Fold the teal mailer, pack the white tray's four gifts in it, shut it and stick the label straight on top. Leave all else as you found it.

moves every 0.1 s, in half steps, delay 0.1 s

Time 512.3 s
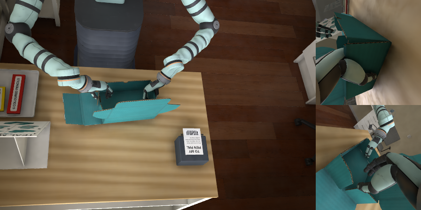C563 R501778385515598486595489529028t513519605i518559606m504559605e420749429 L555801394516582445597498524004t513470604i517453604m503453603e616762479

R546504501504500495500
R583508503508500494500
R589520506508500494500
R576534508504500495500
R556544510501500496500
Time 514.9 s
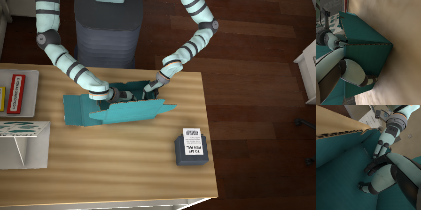C563 R529802389520598491595484528026t513521603i518559606m504559605e446759431 L555802394517582446597496525011t511474604i517451604m503450603e616762478

Rt500492503 Lt501508500i501493501m500493501
Rt499491503 Li501496501m500496501
Lm500498501
Lt501501500i500499500
R503522497t500490501 L505520497i500499500
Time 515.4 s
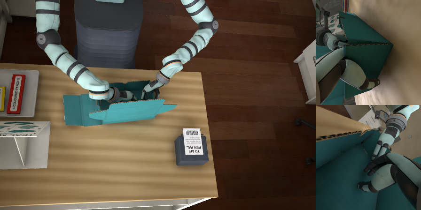C563 R529802389520598491595484528026t513521605i518559606m504559605e446759431 L555802394517582446597497525028t513483604i518442605m503442605e616762478

R503520497 L505522497t501499500
R501518496 L507524498t500499501
R501516496 L507528498t500498501
Rt499490500 L507530498
L508532496t500498500
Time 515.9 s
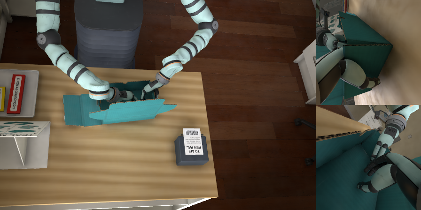C563 R529802389520598491594483528027t513520605i518559606m504559605e446759431 L555802394517583447597497525027t513482605i518442605m503442605e615763477

R500516497
hold
Lt499498500
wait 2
L507530498484502500500
L507530498479502501500t500499499
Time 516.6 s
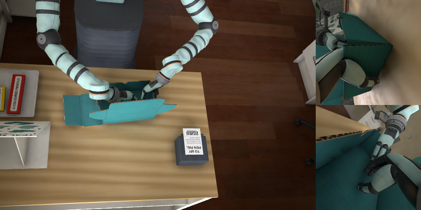C563 R529802390520598491594483528028t512519604i518559606m504559605e446759432 L555802394516583447597497525025t512480605i517442605m503442605e615762477

Rt500490501 L507530498477502499500t500500499
R503502497500500500500 L503502497500500500500t500499499i500501500
Rt500490501
Lt500499500
hold
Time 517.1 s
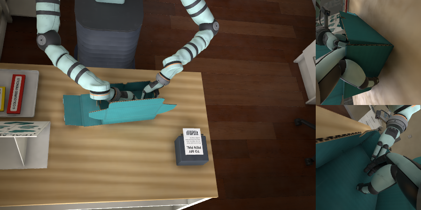C563 R530802389520598491595484528030t514516605i518559606m504559605e446759431 L555802393516584448597497525024t512479604i518442605m503442605e616762477

Rt498494500 Lt500500501
Rt499495500
R496498502501502498500t499495501 L502500501493506502500
R493490505501504498500t499496501 L503496503490516502500
R492484506500506500500 L503494503490522502500t501500500
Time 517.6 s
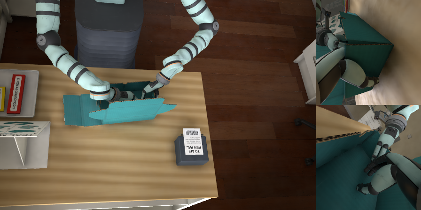C563 R529802389520598491595483528032t513515605i518559606m504559605e445759431 L555801393515582445597498524024t512479605i518442605m503442605e616762478

R494480508500506500500t500504500 L502492504490524502500
R490476510501508498500t500506499 L500484503502516504500
R485470509501510498500 L498476499520502504500
R479466506500508500500t500504499 L497470497532494505500
R476468501 L497466497535492505500t499500500
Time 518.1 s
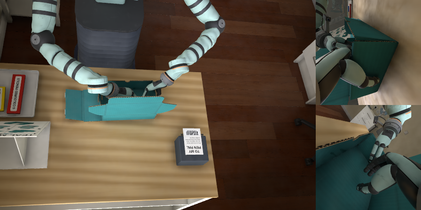C563 R527796391519598490596483520029t512517605i518559606m504559605e439759431 L555798393505584446599501510024t513480605i518442605m503442605e620755475

R473472496499502502500 L498462496536492504500
R471474494 L503460497537494505500
R473478496499500502500 L504462498532496505500
R480482496499500502500 L503470503525498505500
R484486497 L503474503520498504500
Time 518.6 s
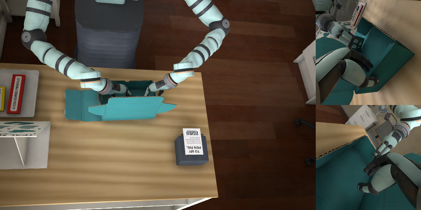C563 R520788389518598488597484518028t512519604i518559606m504559605e432756430 L556789393503597476599501517025t512480605i518442605m503442605e620744464

R484486497 L505476504519498502500
R480484496499500502500 L507476504514498501500
R474478494 L512476505507500501500
R471474494499500502500 L513484506
R471474494497500503500 L512498505
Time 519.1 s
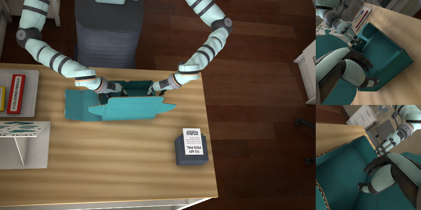C563 R515784387517598487597486518028t512519604i518559606m504559605e428753429 L558783394501600490598501518025t512480605i518442605m503442605e621738461

R469474493 L507512504
R469474493499500502500 L503520503
R471476491500500503500 L502522501
R471476491500500503500 L500520503
R480480496499500502500 L500516503
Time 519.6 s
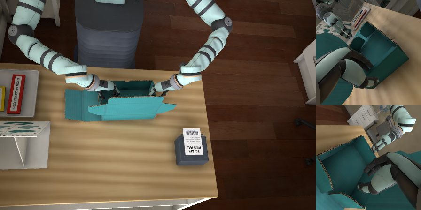C563 R507777385514598486598488518028t512519604i518559606m504559605e422749428 L560786394500600490598502518025t512480605i518442605m503442605e621740462

R490490500 L499510502
L499502502
hold
hold
hold
hold
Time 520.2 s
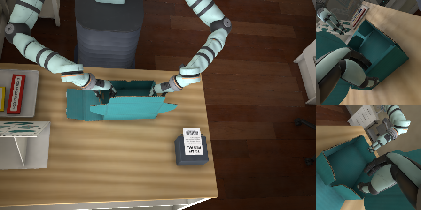C563 R504775384514598485598489519028t512519604i518559606m504559605e420747428 L560789394500600490598501518025t512480605i518442605m503442605e620741463

R497496503
L497496503
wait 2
R497498503 L497492500500498500500
R494500511500502500500 L487468497506492499500
R490504518500504500500 L475446495510484500500
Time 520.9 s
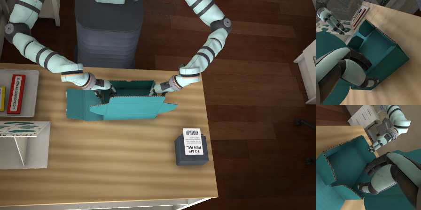C563 R504775384514598485598489519028t512519604i518559606m504559605e420747428 L560788394500600491598501519025t512480605i518442605m503442605e620741463

R488504521500504500500 L467458496506474502500
R487504523500506500500 L466482498503468503500
R488506521 L468496497503466503500
R489506520500504500500 L468500497500464503500
R489508520500504500500 L468498497500464503500
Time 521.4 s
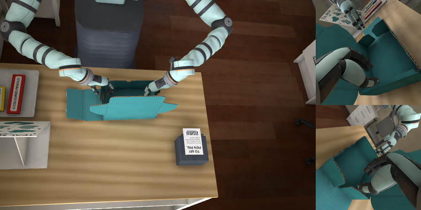C563 R501777389513598484598489514028t512519604i518559606m504559605e415749432 L552781393501600497590501543025t512480605i518442605m503442605e620737459

R489510517500504500500 L468498497500466503500
R491514514 L470502499500466503500
R495518509500502500500 L472508500500464503500
R499520507 L474516500500464503500
R501520506 L480526499500464503500
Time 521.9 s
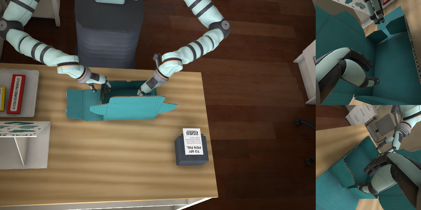C563 R499781393512598484599489511028t512519604i518559606m504559605e411752435 L544782392499600497571503571025t512480605i518442605m503442605e617739457

R500520503 L484542500500464503500
R500520503 L492558501499466502500
R500520503 L496566502498468499500
R500520503 L500568503498470499500
R500520503 L500554503500482500500
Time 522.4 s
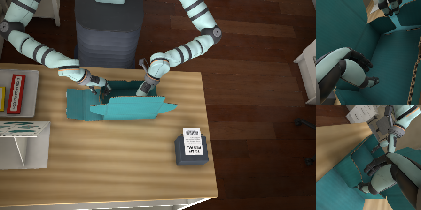C563 R499788393512598484599489511028t512519604i518559606m504559605e412755437 L540796391498600497544503590025t512480605i518442605m503442605e611751457

R503518503 L500538503
R515512504 L500520503
R529506506 Lt501499500
R537500505
R539500506
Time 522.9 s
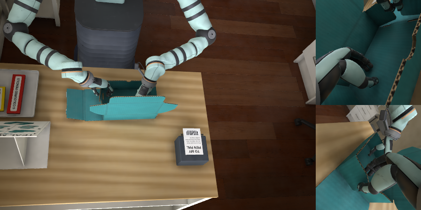C563 R502792395512598484599489511028t512519604i518559606m504559605e415758437 L540803392499600497536503593024t511479604i518442605m503442605e609756459

R535498511 Lt502501500
R528496510
R516496506t501500500 Lt502500501
hold
Lt501497500i500503499m500502499
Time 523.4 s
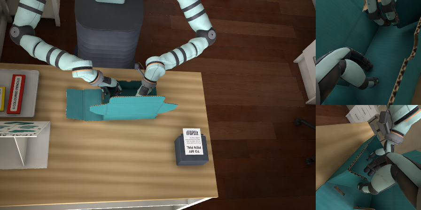C563 R510792397512598484599490511028t512519604i518559606m504559605e421759435 L540803391499600498536503593024t512479604i518442605m503442605e608756459

R500498500 Lt501500501i500499500m500501500
Li500499500
hold
Lm500499500
hold
R501498498
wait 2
R471474491501504498500
R442448483503510497500 Lt502501501
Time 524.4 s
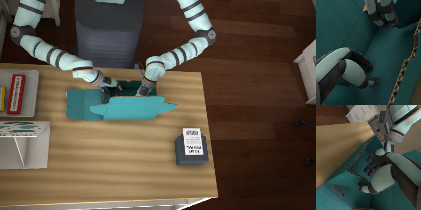C563 R511792396512598484599489511028t513519604i518559606m504559605e421759435 L540803391499600498536503593024t512479604i518442605m503442605e609755459

R441438480505516494500
R450442479508524491500
R445466476508530491500
R442492476505528491500e459506531
R463500485502516494500
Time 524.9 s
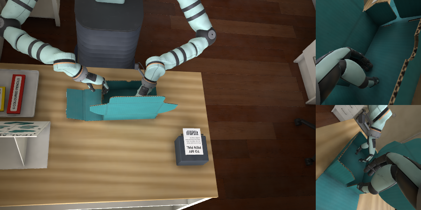C563 R494779390516598486598482489028t513519604i518559606m504559605e405753440 L540803391499600498536503593024t512479605i518442605m503442605e609755459

R487500494501506498500
hold
R503498500500500500500
hold
hold
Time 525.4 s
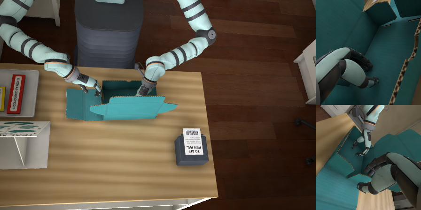C563 R491779389517597486597480484028t513519604i518559606m504559605e404754441 L540803391499600498536503593024t512479605i518442605m503442605e609755459

R470502489501514496500t500495500i500506499m500506500 Lt502501500
R441504477503526490500t500489500i500511499m500511500
R431506474505530488500t500487500i500513500m500513500 Lt502501500
R432508473505532488500
R435512472505532488500
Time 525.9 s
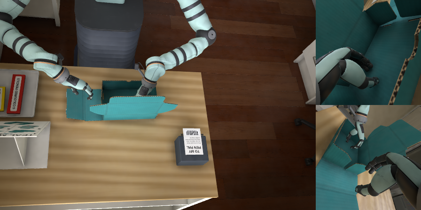C563 R480780385521597485592475468047t513510604i518569605m504569605e398754446 L540803391499600498536503593025t512480604i518442605m503442605e609755459

R438524475505530488500 Lt503500501
R456552482504522493500
R479578491500512497500
R495576496e522544521
R504560501
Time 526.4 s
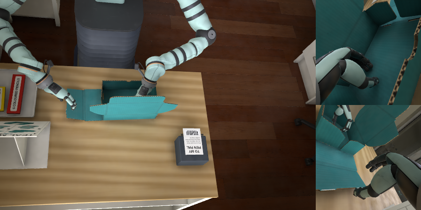C563 R467792379526595483579469448056t513505604i518573605m504574605e394760456 L540803391499600498536503593024t512479604i518442605m503442605e609755459

R504532501 Lt503500501
R502510501
R502500501502500501500
Lt503500501
hold
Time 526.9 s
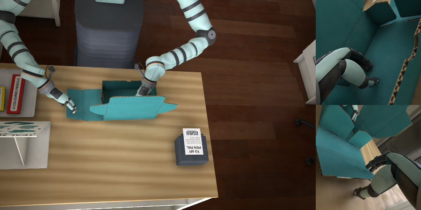C563 R467801379526595483579469447056t513505604i518573605m504574605e397765458 L540803391499600498536503593024t512479604i518442605m503442605e609756459

R503498500
R513498500
R522498502498500499500
R524498502
R524494502
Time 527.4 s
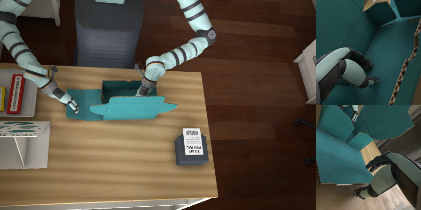C563 R470801380526595482579469447056t513505604i518573605m504574605e398765457 L540803391499600498536503593024t512479605i518442605m503442605e609755459

R522482502 Lt504501501
R516472503
R513458503497498495500
R516442503495496491500t502502501
R522434505495496488500
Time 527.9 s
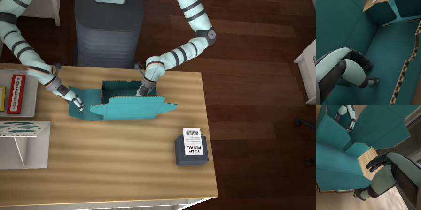C563 R475793380528594481579466449057t512504604i518573605m504574605e398764455 L540803391499600498536503593025t512479605i518442605m503442605e609755458

R531432507493496486500t501502500
R543428507492496488500t501502500
R556428507493496489500 Lt504501500
R565438509495496488500
R572448510495494488500e542514477
